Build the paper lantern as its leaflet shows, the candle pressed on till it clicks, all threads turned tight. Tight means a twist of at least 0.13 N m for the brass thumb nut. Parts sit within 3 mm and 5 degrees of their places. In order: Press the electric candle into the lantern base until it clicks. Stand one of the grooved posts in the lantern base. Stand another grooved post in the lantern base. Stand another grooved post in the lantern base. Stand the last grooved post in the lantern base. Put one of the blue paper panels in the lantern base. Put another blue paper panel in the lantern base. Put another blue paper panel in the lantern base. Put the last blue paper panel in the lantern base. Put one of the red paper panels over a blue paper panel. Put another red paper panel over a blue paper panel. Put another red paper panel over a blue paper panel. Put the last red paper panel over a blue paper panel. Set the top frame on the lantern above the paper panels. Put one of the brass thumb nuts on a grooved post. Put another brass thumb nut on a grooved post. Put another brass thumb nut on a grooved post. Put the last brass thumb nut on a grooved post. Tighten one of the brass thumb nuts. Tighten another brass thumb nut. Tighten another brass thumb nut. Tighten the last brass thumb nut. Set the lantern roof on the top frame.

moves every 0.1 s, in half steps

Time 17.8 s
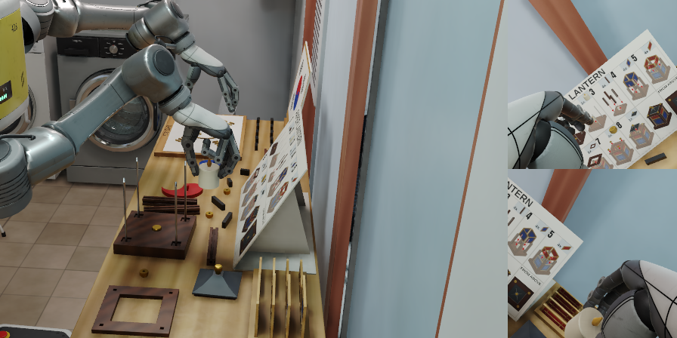C524 R484632549500600500600500507033t515526634i526575635m506575635r489546560e407607480 L478631644500600500400500508104t509510633i525388635m507387635r489387631e437598733

R463486600500456500500t504539485
R461498602502456502500t504539485
R459504602502458502500t504539485
R459508602502458500500t504539485
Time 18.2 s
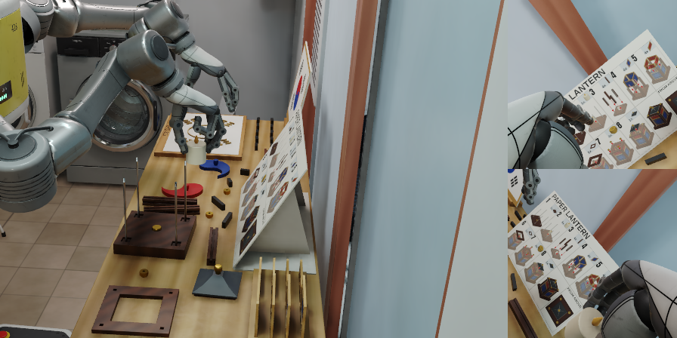C524 R476628570500600499592500540033t515526634i526575635m506575635r489546560e415607487 L478631644500600500400500508104t509510633i525388635m507387635r489387631e437598733

R457516598502458500500t504539485
R454536588502456500500t504539485
R456558576502458500500t504539485
R459578558502464502500t503539485
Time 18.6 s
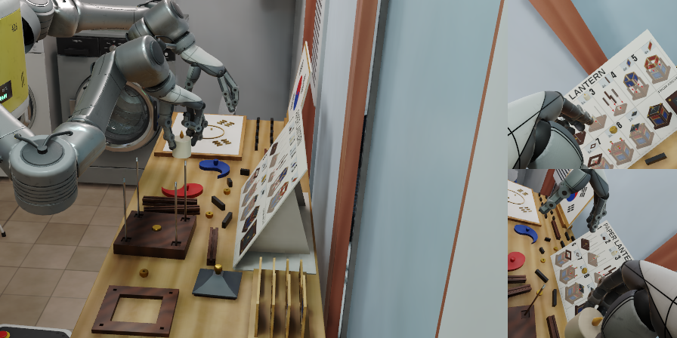C524 R466634591500600499574500567033t515526634i526575635m506575635r489546560e421614495 L478631644500600500400500508104t509510633i525388635m507387635r489387631e437598733

R460592542502468502500t503539485
R462600532502470500500t503539485
R463602526500470500500t503539485
R463602524500472500500t503539485
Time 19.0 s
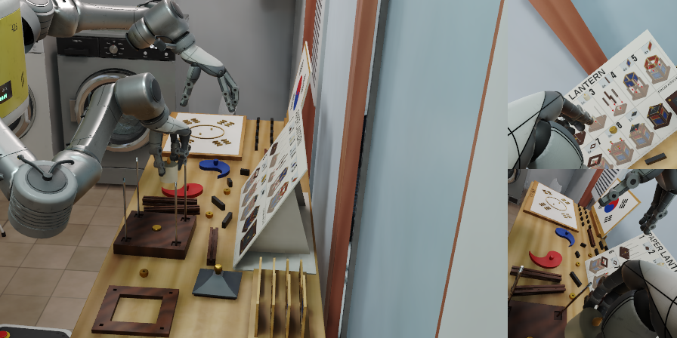C524 R457657600500600500552500585033t515526634i526575635m506575635r489546560e417627498 L477631644500600500400500508104t509510633i525388635m507387635r489387631e437598733

R465604524502472500500t503539485
R469600522502476500500t503539485
R473596517500480500500t503539485
R483578511500488500500t503539485
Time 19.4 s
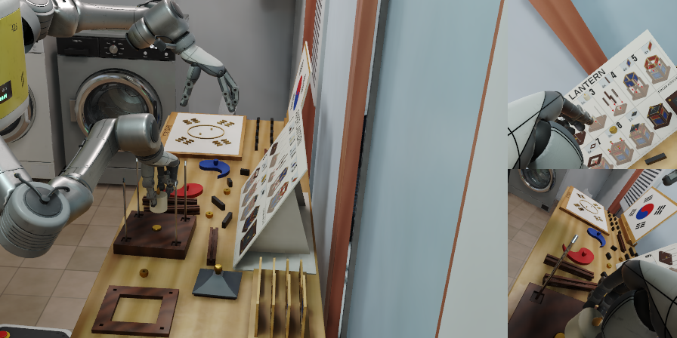C524 R450679605500600500535500594033t515526634i526575635m506575635r489546560e411638500 L477631644500600500400500508104t509510633i525388635m507387635r489387631e437598733

R492552502t503539485
R496526500t503539485
Rt503539485
R498502500t503539485
